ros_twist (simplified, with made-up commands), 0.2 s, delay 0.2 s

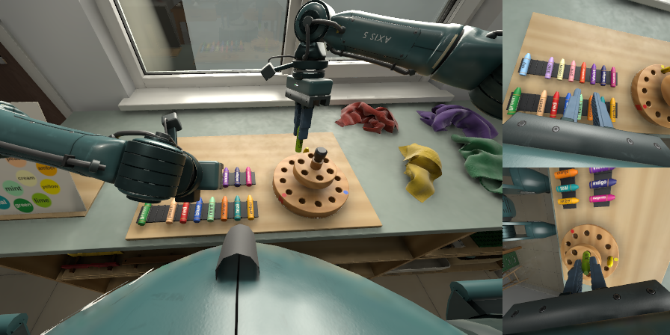R 464 -141 182, -29 0 -96, 93 22 -29, 14. L 373 87 134, 58 -7 -81, -9 -100 2, 21. Base. Head -3 49. Camera 108 -4 467, 66 -3 -75, -5 -100 0

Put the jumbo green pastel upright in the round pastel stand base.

right_twist: {linear: {x: 0.041, y: -0.130, z: -0.022}, angular: {x: 0.09, y: -0.36, z: 0.56}}
right_gripper: {position: 0.009}
left_twist: {linear: {x: -0.042, y: 0.224, z: -0.060}, angular: {x: 0.02, y: 0.71, z: 0.10}}
left_gripper: {position: 0.021}
cmd_vel: {linear: {x: 0.000, y: 0.000}, angular: {z: 0.00}}
head: {pan: 0.00, tilt: 0.00}
